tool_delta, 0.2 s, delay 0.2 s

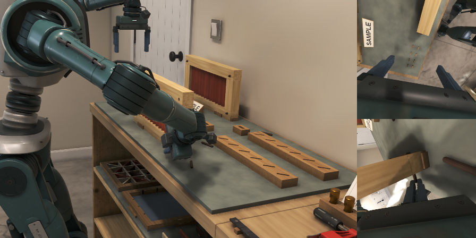R -14 442 1231, -32 57 76, 23 82 -52, 7. L -168 212 1682, 0 100 0, -88 0 -47, 110. Base. Camera 484, 1 27 96, 100 -4 0

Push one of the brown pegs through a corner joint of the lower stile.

R500500500500500500510 L500499501500500500500 B500500500
